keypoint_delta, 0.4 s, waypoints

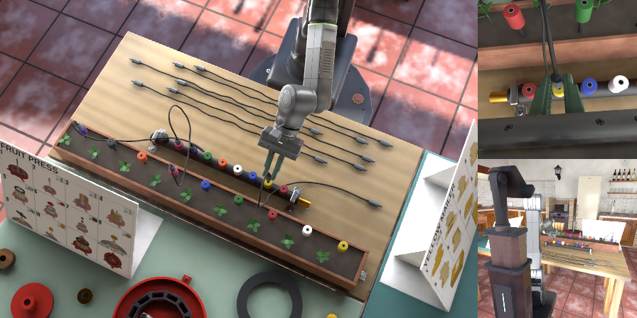R 40 1409 533, -31 71 -64, -90 0 43, 14. Base. Camera 1519, -3 92 38, 100 3 0

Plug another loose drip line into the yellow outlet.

R499510500487500506511500495
